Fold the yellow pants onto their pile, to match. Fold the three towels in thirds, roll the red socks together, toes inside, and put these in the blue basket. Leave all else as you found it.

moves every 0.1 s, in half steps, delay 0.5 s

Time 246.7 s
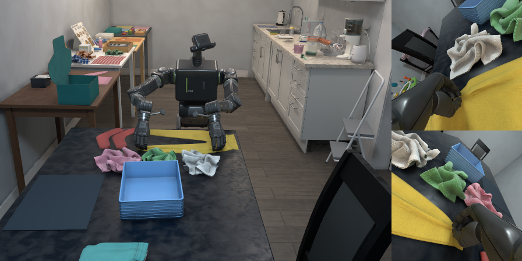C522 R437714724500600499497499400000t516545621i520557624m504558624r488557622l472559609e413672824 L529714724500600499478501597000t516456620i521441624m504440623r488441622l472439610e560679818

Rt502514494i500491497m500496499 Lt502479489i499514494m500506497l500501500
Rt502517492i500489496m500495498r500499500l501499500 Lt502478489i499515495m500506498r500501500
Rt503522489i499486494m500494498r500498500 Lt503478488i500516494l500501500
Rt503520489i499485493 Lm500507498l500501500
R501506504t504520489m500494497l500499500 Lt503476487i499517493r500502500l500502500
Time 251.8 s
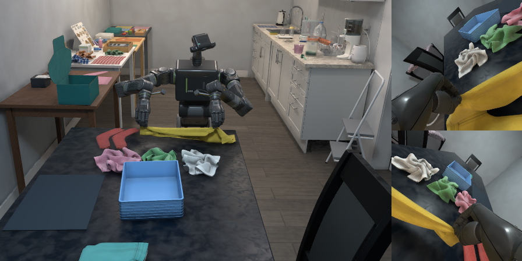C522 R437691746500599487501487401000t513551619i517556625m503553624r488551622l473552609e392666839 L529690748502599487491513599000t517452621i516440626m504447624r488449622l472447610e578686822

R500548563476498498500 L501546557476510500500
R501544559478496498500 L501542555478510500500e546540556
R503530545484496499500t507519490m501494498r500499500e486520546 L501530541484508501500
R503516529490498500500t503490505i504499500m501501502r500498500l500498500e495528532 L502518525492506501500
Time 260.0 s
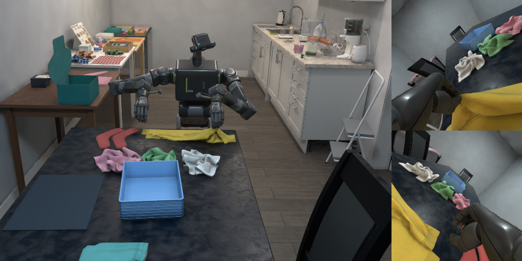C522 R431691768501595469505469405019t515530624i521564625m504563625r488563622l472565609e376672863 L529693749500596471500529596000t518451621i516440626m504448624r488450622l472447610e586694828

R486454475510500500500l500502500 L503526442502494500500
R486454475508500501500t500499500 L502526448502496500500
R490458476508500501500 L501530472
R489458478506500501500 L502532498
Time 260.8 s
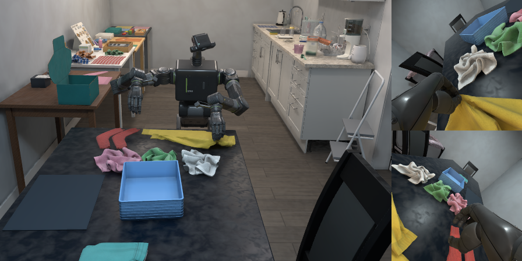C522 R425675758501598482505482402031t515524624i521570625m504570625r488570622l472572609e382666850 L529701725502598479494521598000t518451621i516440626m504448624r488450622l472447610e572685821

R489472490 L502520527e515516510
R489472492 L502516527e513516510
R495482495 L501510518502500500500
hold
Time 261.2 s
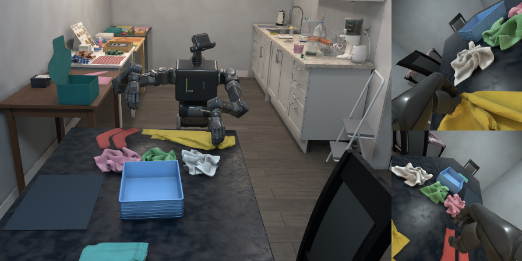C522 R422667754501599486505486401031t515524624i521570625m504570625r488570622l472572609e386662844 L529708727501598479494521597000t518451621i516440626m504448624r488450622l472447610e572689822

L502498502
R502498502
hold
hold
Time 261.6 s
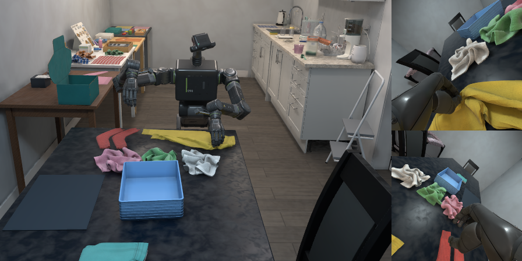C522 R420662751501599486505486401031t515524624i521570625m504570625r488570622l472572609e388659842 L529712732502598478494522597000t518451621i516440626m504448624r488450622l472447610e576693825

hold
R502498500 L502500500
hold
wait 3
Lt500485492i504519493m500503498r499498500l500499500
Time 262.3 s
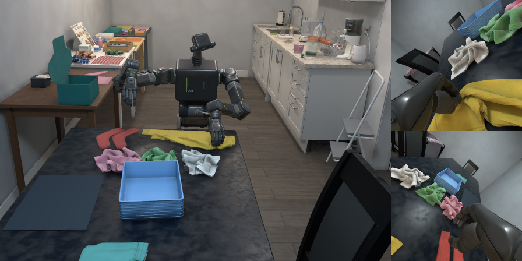C522 R420662751501599486505486401031t515524624i521570625m504570625r488570622l472572609e388659842 L529712733502598479494521598000t518451621i516440626m504448624r488450622l472447610e576693825

Lt498501500i504510497m500498501r499495500l500495500
Lt496512503i503503499m500494502r500492500l499493500
Lt494514503i501502499l500495499
Lt494513503l500497500
Lt497511502i501498500m500497500r500497500l501497500
Lt498511501i500496500m500496500r500496500l500495500
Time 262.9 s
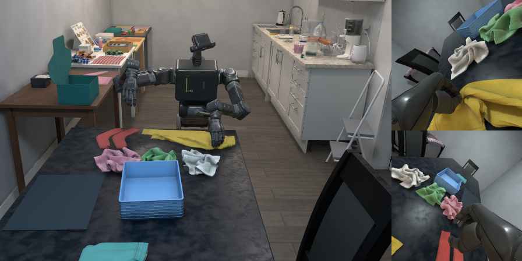C522 R420662751501599486505486401031t515524624i521570625m504570625r488570622l472572609e389659842 L529712732502598479494521598000t520451621i519440626m504448623r487449622l472446610e576693825

L502496502t499510501
hold
Lt500507500i500497500m500497500r500497500l500497500
Lt501507500i500496500m500496500r500496500l500496500
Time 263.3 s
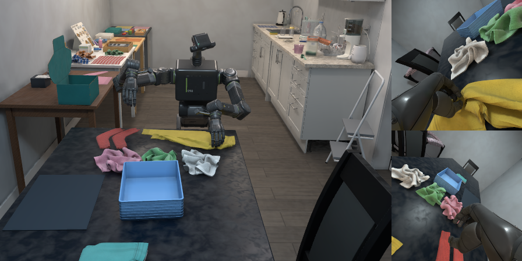C522 R420662751501599486505486401031t515524624i521570625m504570625r488570622l472572609e389659842 L529712732502598479494521598007t515464624i521443625m504442625r488441622l472440609e576693825

hold
hold
Lt501506500i500496500m500496500r500496500l500496500
Lt501506500i500496500
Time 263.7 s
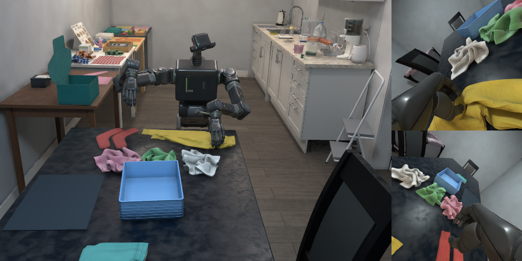C522 R420662751501599486505486401031t515524624i521570625m504570625r488570622l472572609e389659842 L529712732502598479494521598019t513472625i521439625m504439625r488438622l472436609e576693825

L502496502i500496500m500496500
L504480503502502500500t501504500m500498500l501498500
L503460505504506501500t501504500r500499500
L505446505504506501500t501501500r500499500
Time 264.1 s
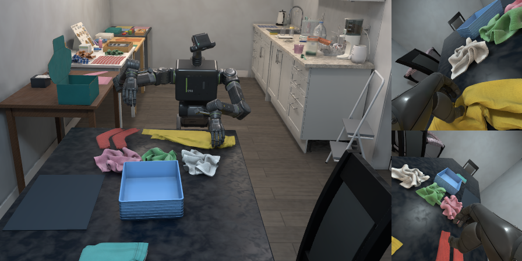C522 R420662751501599486505486401031t515524624i521570625m504570625r488570622l472572609e389659842 L529712732502598479494521598026t514476624i521435625m504435625r488434622l472432609e576693825

L509446508504508501500t500497500
L528452513506518501500t500495500
L550454518506528499500
L563456522508532499500
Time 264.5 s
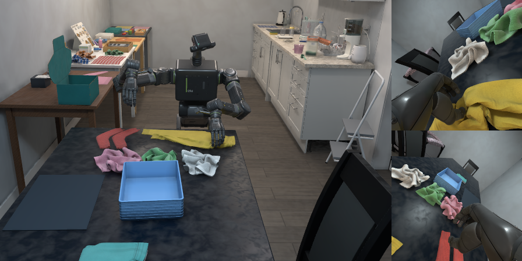C522 R420662751501599486505486401031t515524624i521570625m504570625r488570622l472572609e389659841 L529710733501598481495519598035t515480624i521431625m504431625r488431622l472428609e576693825

L563454524508534499500
L561454526508534499500
L561458524508532499500
L562472516508530499500
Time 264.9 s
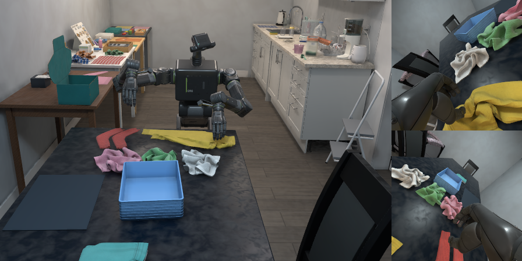C522 R420662751501599486505486401031t515524624i521570625m504570625r488570622l472572609e389659842 L532700734500599484504516599033t515478624i521431625m504430625r488430622l473428609e578688823

L560484506509528497500
L559494501509526497500
L559494501507524497500
L559494501507524497500
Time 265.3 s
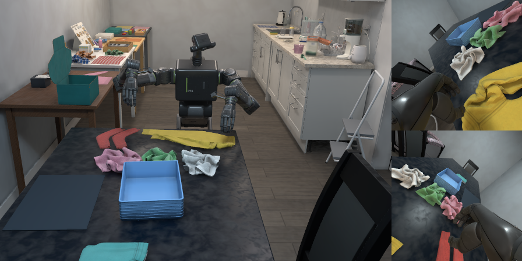C522 R420662751501599486505486401031t515524624i521570625m504570625r488570622l472572609e389659842 L544692739498599490527510596031t515476624i521431625m504430625r488430622l473428609e589684825

L556494503507524495500
L536494502
L514496502
L502498502500500500500
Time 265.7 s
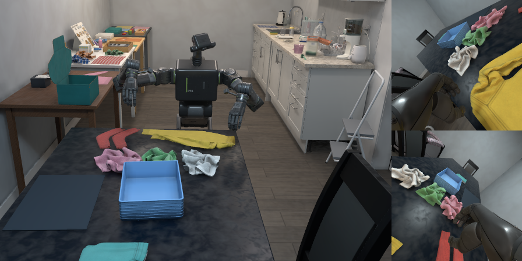C522 R420662751501599486505486401031t515524624i521570625m504570625r488570622l472572609e389659842 L556689740498600496545505589031t515476624i521431625m504430625r488430622l473428609e595680826

hold
hold
hold
R506498501498500498500
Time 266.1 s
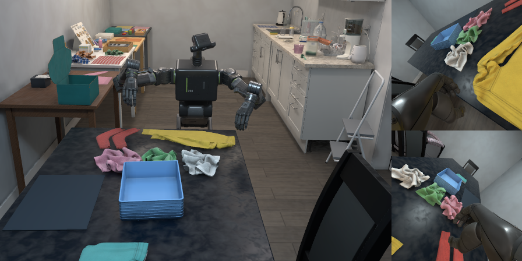C522 R420662751501599486505486401031t515524624i521570625m504570625r488570622l472572609e389659842 L565688741500600500556500583031t515476624i521431625m504430625r488430622l473428609e597676826

R514500500499502494500 L500498502
R523502498500502488500
R531502495501502484500e505502495
R538504492500502478500e505502493
R548504492501504472500e508506491
R556504491501504466500e510510489
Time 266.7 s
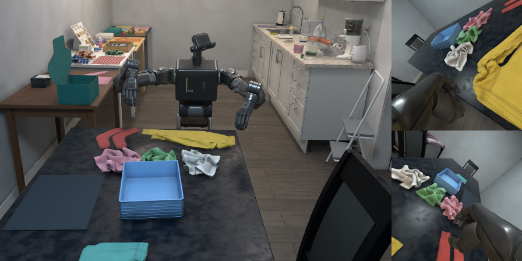C522 R421662751502599486505486401031t515524624i521570625m504570625r488570622l472572609e389659842 L565688741500600500556500583031t515476624i521431625m504430625r488430622l473428609e597676826

R564504490502506460500e509510491
R572504491505508456500e512512488
R578502492508508451500e514514486
R584500491511508445500e517516484
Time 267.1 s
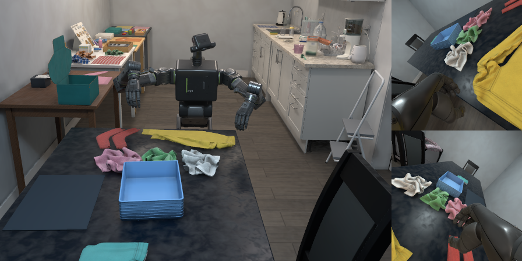C522 R428663749514598486501485401031t515524624i521570625m504570625r488570622l472572609e389659841 L565689741500600500556500583031t515476624i521431625m504430625r488430622l473428609e597676826

R586496492514510437500e516516486
R590494494521512433500e516516486
R588490496526514429500e519520485
R588486496530514426500e521524483
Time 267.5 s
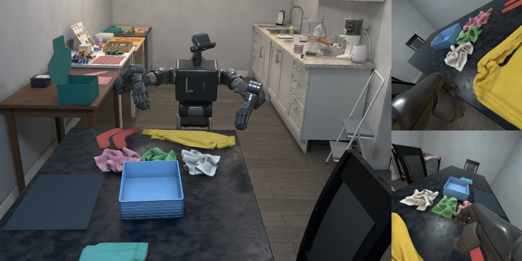C522 R442664747540591487493489401031t515524624i521570625m504570625r488570622l472572609e391661839 L565688741500600500556500583031t515476624i521431625m504430625r488430622l473428609e597676826

R585480498535514421500e521526485
R580478497542516418500e521524485
R572476493548516415500e523526485
R564478490555516414500e525528484
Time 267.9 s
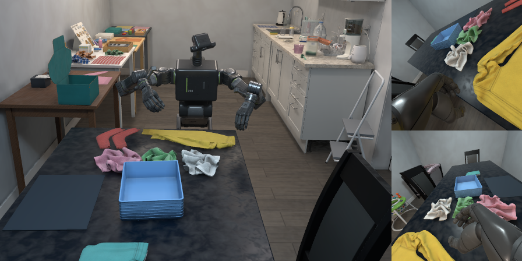C522 R461663745574566493485506401031t515524624i521570625m504570625r488570622l472573609e394664837 L565688741500600500556500583031t515476624i521431625m504430625r488430622l473428609e597676826

R557478487561514411500e527530486
R549478484568512406500e529530486
R538476480575512403500e529528486
R528476474582510396500e531528487
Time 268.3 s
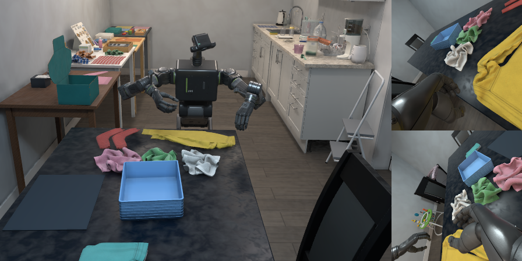C522 R478658744598519495487540409031t515524624i521570625m504570625r488570622l472573609e397669834 L565688741500600500556500583031t515476624i521431625m504430625r488430622l473428609e597676826

R517470468585508390500e533526485
R508464463590506381500e535522483
R497460459591504377500e537518482
R489466456591500377500e537512482
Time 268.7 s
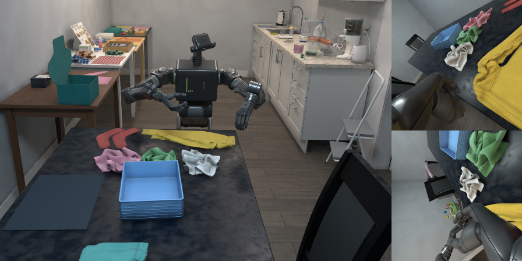C522 R489651740590462481518575436031t515524624i521570625m504570625r488570622l472573609e402674831 L565688741500600500556500583031t515476624i521431625m504430625r488430622l473428609e597676826

R487482457590498381500
R490504460592496381500
R500524465592496385500
R511544471596496386500
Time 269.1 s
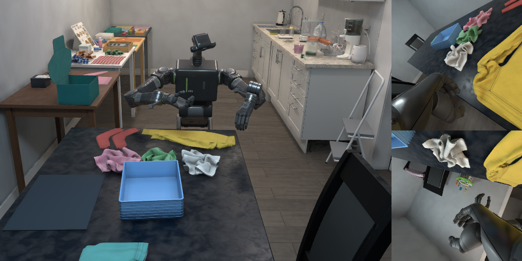C522 R491644732543431441574564480031t515524624i521570625m504570625r488570622l472573609e408679829 L565689741500600500556500583031t515476624i521431625m504430625r488430622l473428609e597676826

R517560481597498390500e537504486
R518570489596504396500e532500487
R501574494597514402500e524494488
R472574497595526416500e513488492
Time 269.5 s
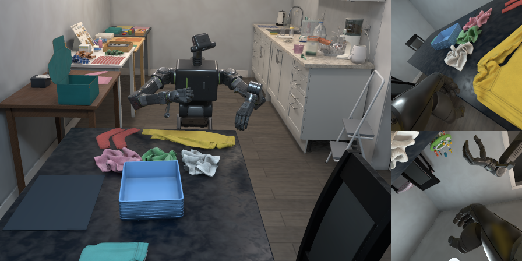C522 R487644721498467406600492500031t515524624i521570625m504570625r488570622l472573609e414680825 L565688741500600500556500583031t515476624i521431625m504430625r488430622l473428609e597676826

R437566502586536435500e499482496
R413554510576542454500e490478498
R402550518572542469500e486476498
R406544529570534483500
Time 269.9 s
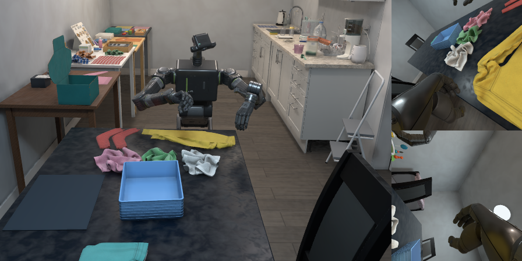C522 R490659717498538407568433472031t515524624i521570625m504570625r488570622l472573609e421681823 L565688741500600500556500583031t515476624i521431625m504430625r488430622l473428609e597676826

R427536539565514496500
R457522542557490509500
R484508536544470515500
R501498531530460515500
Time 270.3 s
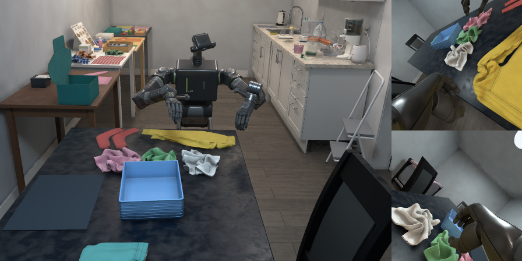C522 R477674719506582443526444421031t515524624i521570625m504570625r488570622l472573609e421678822 L565688741500600500556500583031t515476624i521431625m504430625r488430622l473428609e597676826

R508492526520458511500
R508488524515458508500
R511486522511460506500
R511484522510462504500
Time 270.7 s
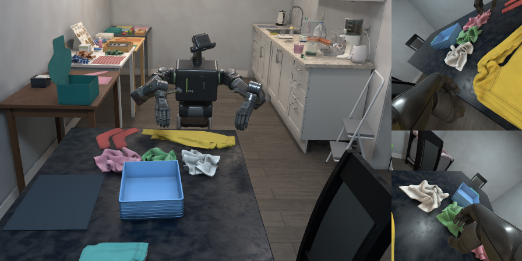C522 R465682727503598481521481404031t515524624i521570625m504570625r488570622l472573609e419672821 L565688741500600500556500583031t515476624i521431625m504430625r488430622l473428609e597676826

R511484520506464501500
R509482518504466499500
R510482516502468498500e513476496
R508484515502472498500
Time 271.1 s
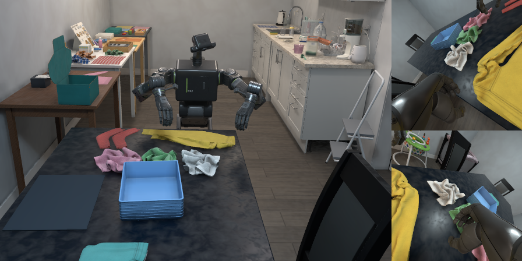C522 R466681732498600496549497413031t515524624i521570625m504570625r488570622l472573609e423666819 L565688741500600500556500583031t515476624i521431625m504430625r488430622l473428609e597676826

R508484515500476498500
R506486513500480498500
R507488509500484498500
R505490509500488498500
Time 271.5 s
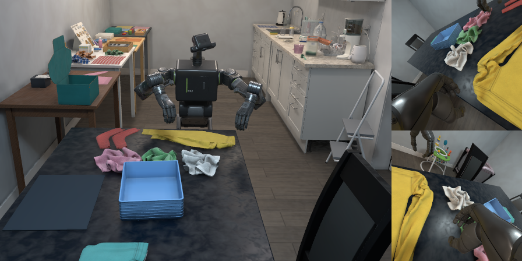C522 R468678736498600500569501427031t515524624i521570625m504570625r488570622l472573609e426662818 L565688741500600500556500583031t515476624i521431625m504430625r488430622l473428609e597676826

R503492507500492498500
R499494504498496500500
hold
hold
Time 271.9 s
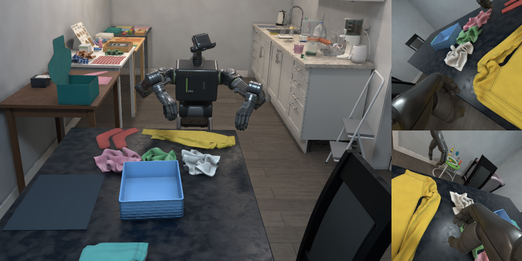C522 R470675738499600500580501440031t515524624i521570625m504570625r488570622l472573609e427659817 L565688741500600500556500583031t515476624i521431625m504430625r488430622l473428609e597676826

hold
R499498504
hold
B502500500
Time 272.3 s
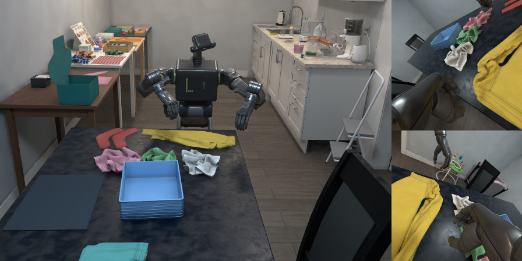C522 R470674739500600500583500444031t515524624i521570625m504570625r488570622l472573609e428658817 L565688741500600500556500583031t515476624i521431625m504430625r488430622l473428609e597676826

B510500500
B523500500
B534500500
B538500500
B534500500
B522500500
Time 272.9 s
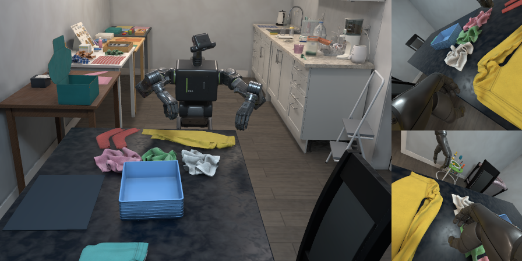C522 R470674739500600500583500444031t515524624i521570625m504570625r488570622l472573609e428658817 L565688740500600500556500583031t515476624i521431625m504430625r488430622l473428609e597676826

hold
hold
hold
hold
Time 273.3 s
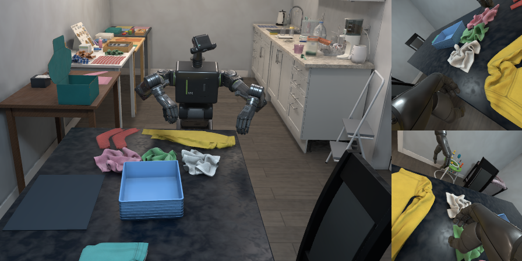C522 R471676724500600500583500444031t515524624i521570625m504570625r488570622l472573609e428658805 L565689726500600500556500583031t515476624i521431625m504430625r488430622l473428609e597676814

hold
hold
hold
hold
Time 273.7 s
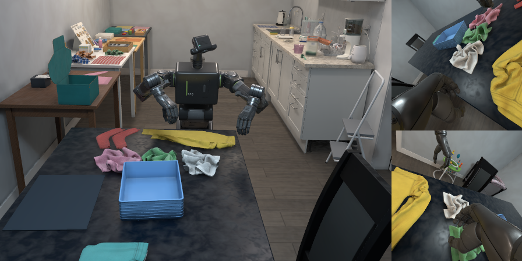C522 R470674722500600499583500444031t515524624i521570625m504570625r488570622l472573609e427658799 L566687724500600499556501583031t515476624i521431625m504430625r488430622l473428609e598676808

hold
hold
R527514506500496500500
R557528511500490500500
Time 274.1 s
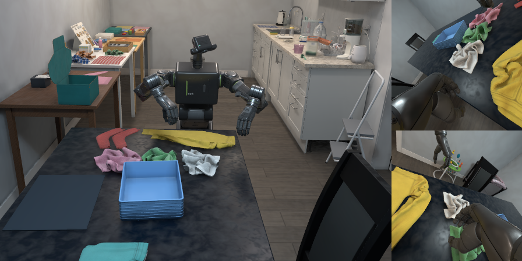C522 R471675721500600500583500444031t515524624i521570625m504570625r488570622l472573609e428658799 L566689723500600500556500583031t515476624i521431625m504430625r488430622l473428609e597676808

R575538514500488500500
R575538514500488500500
R574538516500488500500
R572540516500488500500
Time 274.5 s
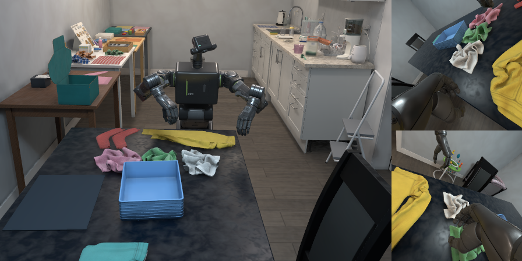C522 R471675721500600500583500444031t515524624i521570625m504570625r488570622l472573609e428658799 L566688723500600500556500583031t515476624i521431625m504430625r488430622l473428609e598676808

R571538514500488500500
R571538514500488500500
R573538514500488498500
R573540514500488498500
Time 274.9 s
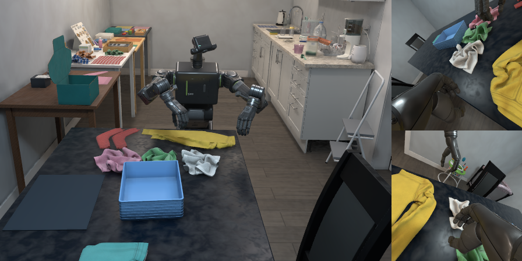C522 R485682724500600500587500451031t515524624i521570625m504570625r488570622l472573609e433663798 L566688723500600500556500583031t515476624i521431625m504430625r488430622l473428609e598676808

R567544513498490500500
R561548512498492500500
R557554511500492500500
R553550511500494500500
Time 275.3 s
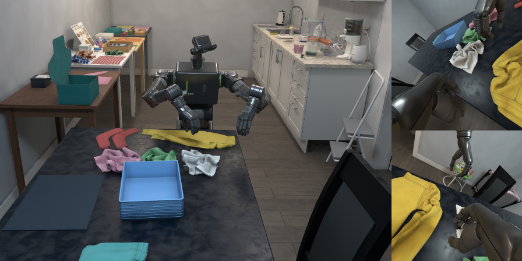C522 R500690726499600500591501458031t515524624i521570625m504570625r488570622l472573609e441667797 L566688723500600500556500583031t515476624i521431625m504430625r488430622l473428609e598676808

R533530507500496500500
hold
hold
hold
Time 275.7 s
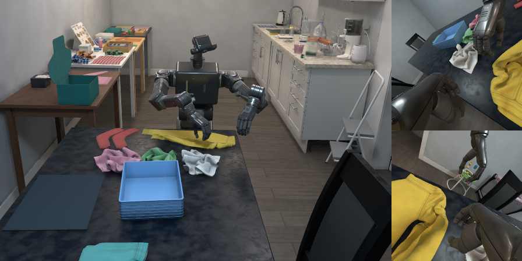C522 R514700728500600500594500465031t515524624i521570625m504570625r488570622l472573609e450671797 L566688723499600500556500583031t515476624i521431625m504430625r488430622l473428609e598676808

R497498504
R497508506
R492526509498500498500e486516502
R492536509e483522503
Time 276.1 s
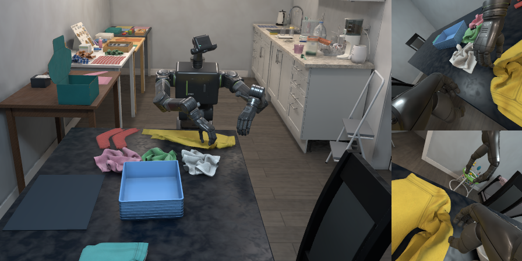C522 R520706729500600500594501467031t515524624i521570625m504570625r488570622l472573609e456673798 L566688723499600500556500583031t515476624i521431625m504430625r488430622l473428609e598676808

R493532507
R497518504
R500506502
hold
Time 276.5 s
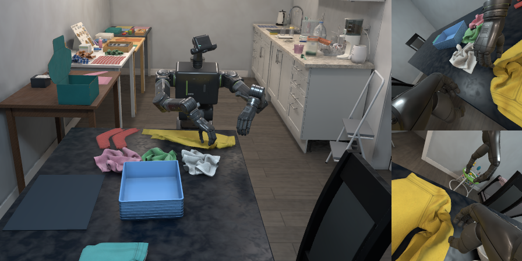C522 R520707729500600500594500467031t515524624i521570625m504570625r488570622l472573609e455674798 L566688723499600500556500583031t515476624i521431625m504430625r488430622l473428609e598676808

hold
hold
hold
hold
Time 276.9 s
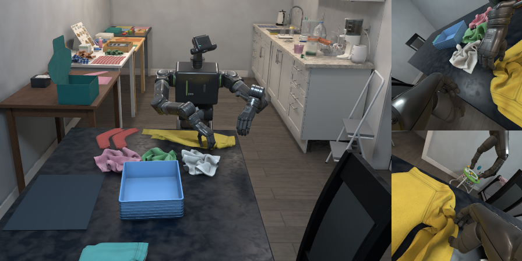C522 R519713730501600500594499467031t515524624i521570625m504570625r488570622l472573609e452678799 L566689723499600500556500583031t515476624i521431625m504430625r488430622l473428609e598676808

R495498503
R493498503
Rt500499500
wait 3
R498502502
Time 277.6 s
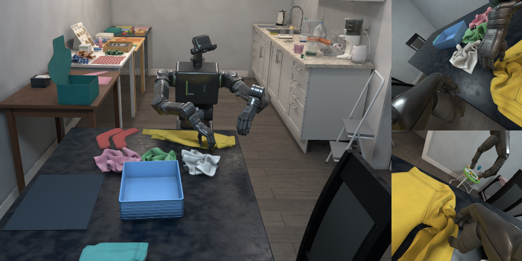C522 R519713730501600500594499467031t515524624i521570625m504570625r488570622l472573609e452678799 L566688723499600500556500583031t515476624i521431625m504430625r488430622l473428609e598676808

R498504502
R499506504
Rt500502500i499499500r500496500l500495500
Rt501510498i499495499m500498499r500495500l500494500
R498506502t502517496i499491498m500496499r500495500
Rt502519495i500490498m500495499
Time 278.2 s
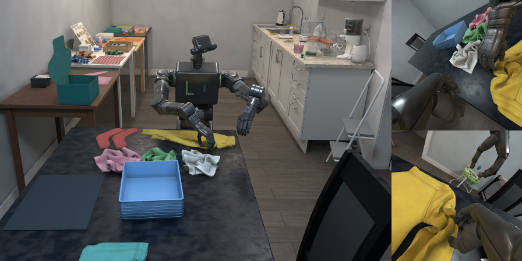C522 R518713730501600500594499467031t515524624i521570625m504570625r488570622l472573609e452678799 L566688723499600500556500583031t515476624i521431625m504430625r488430622l473428609e598676808

Rt501514496i500492498m500495499r500498500l500498500
Rt500509498i500494499m500496500r500497500l500497500
Rm500496500r500497500
Rt500505499i500495499r500497500l501497500
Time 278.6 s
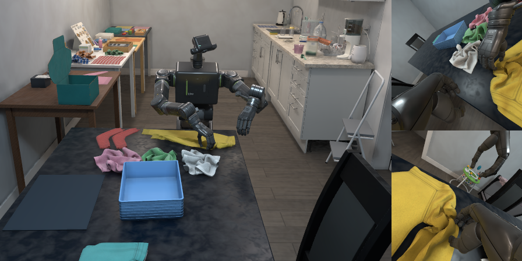C522 R518714730501600500594499467026t515527624i521568625m504569625r488566622l472568609e452678799 L566688723499600500556500583031t515476624i521431625m504430625r488430622l473428609e597676808

R497504504m500497500r500497500l501497500
R497506504t500503500i500496500r500497500l500497500
Rt500500501i500497500r500497500l500497500
Rt500497501i500499500
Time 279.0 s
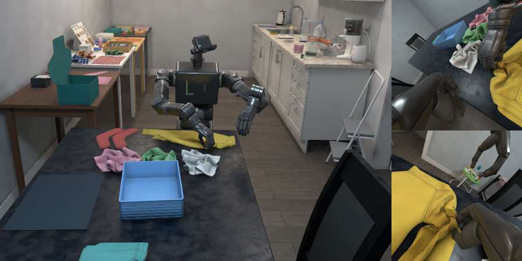C522 R519714730501600500594499467005t516542620i521560623m504563624r488563622l472565609e452678799 L566689723499600500556500583031t515476624i521431625m504430625r488430622l473428609e597676808

Rt500501500i500497500m500499500r500497500l500497500
Rt500499500i500498500
Rt500505499i500495500m500498500
Rt501511496i500492498m500496499
R495506503
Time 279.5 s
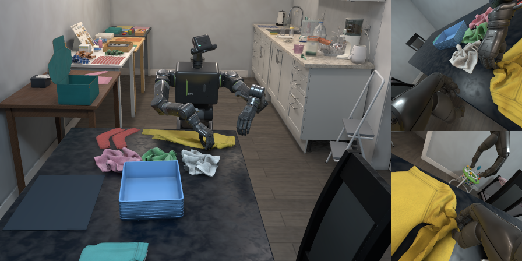C522 R519714730501600499594499467003t516541622i521559624m504560624r488558622l472560609e452678799 L566688723499600500556500583031t515476624i521431625m504430625r488430622l473428609e598676808

Rt501512496i500492497m500496499r500498500l500499500
R495506505
Rt501512495i499491497l500498500
Rt501512495m501496499r500499500
hold
Ri500490497
Rt501513495r500499500
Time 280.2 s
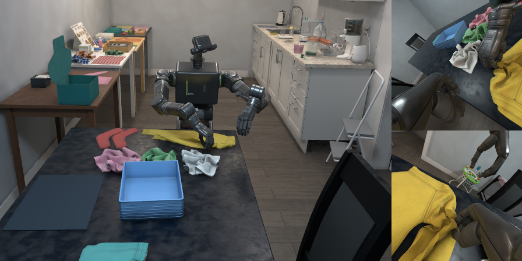C522 R519714730501600499594498467001t516542622i521558625m504558624r488556622l472558609e452678799 L566688723499600500556500583031t515476624i521431625m504430625r488430622l473428609e597676808

Rm500496498l500499500
Ri500489497
R495506503
Rr500499500
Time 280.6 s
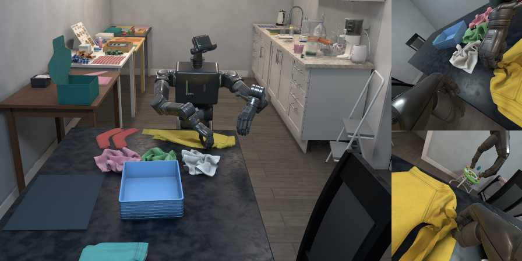C522 R519714730501600499594499467001t516542622i520558625m505557625r488554622l472556609e452679799 L566688723499600500556500583031t515476624i521431625m504430625r488430622l473428609e597676808

Rt501514494i499489496m500495498
R497504504l500499500
R497494504
R498480502501500504500
R500468502
R501460504
R497448508492500501500
R494432511484500501500
